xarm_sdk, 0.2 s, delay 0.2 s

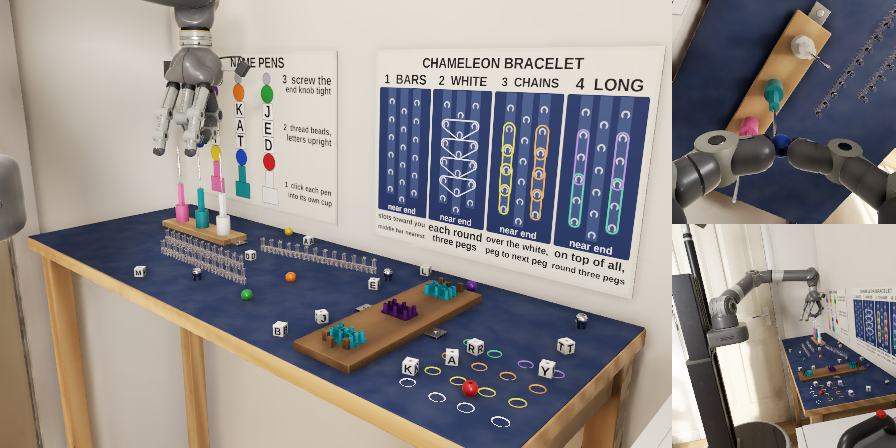R 636 189 182, -5 -2 -100, -92 -38 5, 7, tips 0 -18 158, 30 100 174, 0 12 159, -30 100 174. Base. Camera -156 -706 336, 78 57 -26, 59 -81 0
arm.set_servo_cartesian([636.4, 189.2, 181.8, 176.8, -0.2, -67.5])
arm.set_gripper_position(41)
arm.move_thumb(0.0, -18.3, 157.6)
arm.move_index(30.3, 100.3, 173.6)
arm.move_middle(0.0, 12.4, 159.5)
arm.move_ring(-30.3, 100.0, 173.5)
base.move(0.0, 0.0, 0.0)

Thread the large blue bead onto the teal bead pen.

arm.set_servo_cartesian([638.7, 197.7, 177.6, 177.2, 0.1, -67.5])
arm.set_gripper_position(0)
arm.move_thumb(0.0, -15.4, 156.2)
arm.move_index(30.3, 100.7, 173.5)
arm.move_middle(0.0, 8.9, 157.8)
arm.move_ring(-30.3, 100.2, 173.6)
